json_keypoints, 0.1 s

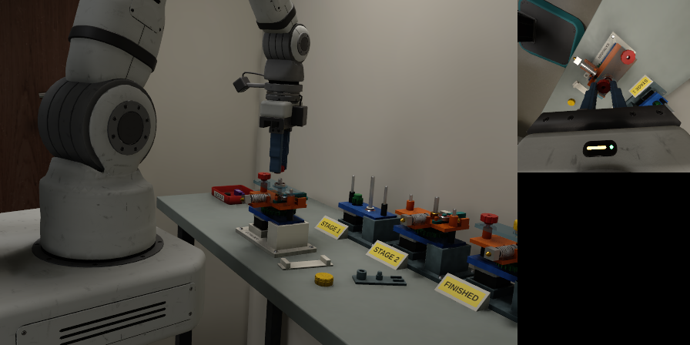R 461 101 157, -1 0 -100, 87 49 -1, 24. Base. Camera -233 -660 349, 63 75 -20, 77 -64 5
{"arm": {"points": [461.7, 100.3, 277.0, 441.5, 89.8, 157.1, 479.9, 111.4, 156.8]}, "base": [0.0, 0.0, 0.000]}

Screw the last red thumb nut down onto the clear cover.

{"arm": {"points": [461.9, 83.7, 276.8, 455.2, 75.4, 156.8, 466.6, 91.8, 156.7]}}
